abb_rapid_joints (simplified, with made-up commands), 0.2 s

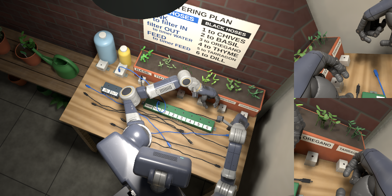R joints -7 50 -26 88 14 -92 29, 563 31 1019, 3 17 -98, 98 20 6, 13, tips 17 27 106, 17 65 107, 6 43 75, -10 40 66, -21 39 59. L joints 58 69 -72 86 97 -62 -4, 544 176 1018, -10 -46 -88, -87 47 -15, 28, tips 15 -25 124, 24 -68 125, 7 -69 125, -10 -40 66, -21 -39 60. Torso joints 588. Base. Camera -69 -86 2372, 25 34 -91, 79 -61 -2
T_ROB_R: MoveAbsJ [-6.7,49.7,-26.1,88.5,13.7,-91.9,28.8], v10, fine, tool0;
T_ROB_R: g_MoveTo 12.8;
T_ROB_R: Set_thumb [17.3,26.6,106.2];
T_ROB_R: Set_index [17.5,65.3,107.5];
T_ROB_R: Set_middle [6.2,43.4,74.6];
T_ROB_R: Set_ring [-10.1,40.1,66.1];
T_ROB_R: Set_little [-21.3,39.4,59.1];
T_ROB_L: MoveAbsJ [58.4,68.9,-72.4,86.3,96.8,-61.9,-3.5], v10, fine, tool0;
T_ROB_L: g_MoveTo 28.0;
T_ROB_L: Set_thumb [15.1,-25.4,124.1];
T_ROB_L: Set_index [23.6,-68.0,125.0];
T_ROB_L: Set_middle [6.8,-68.6,125.3];
T_ROB_L: Set_ring [-9.8,-40.4,65.8];
T_ROB_L: Set_little [-21.5,-39.4,59.8];
Set_torso [588.3];
Set_base [0.0,0.0,0.0];

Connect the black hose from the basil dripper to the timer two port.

T_ROB_R: MoveAbsJ [-7.2,51.6,-26.8,84.5,16.9,-89.3,22.9], v80, fine, tool0;
T_ROB_R: g_MoveTo 10.5;
T_ROB_R: Set_thumb [17.3,28.6,106.2];
T_ROB_R: Set_index [17.5,64.3,107.5];
T_ROB_R: Set_middle [6.3,43.4,73.6];
T_ROB_R: Set_ring [-9.1,40.1,66.1];
T_ROB_R: Set_little [-21.0,39.3,59.2];
T_ROB_L: MoveAbsJ [63.2,66.3,-74.2,90.2,95.1,-57.6,3.6], v100, fine, tool0;
T_ROB_L: Set_thumb [15.2,-25.2,124.1];
T_ROB_L: Set_index [23.6,-68.1,125.0];
T_ROB_L: Set_middle [6.7,-68.7,125.3];
T_ROB_L: Set_ring [-9.6,-40.4,64.9];
T_ROB_L: Set_little [-21.2,-39.5,59.1];
Set_base [-0.1,0.1,0.0];
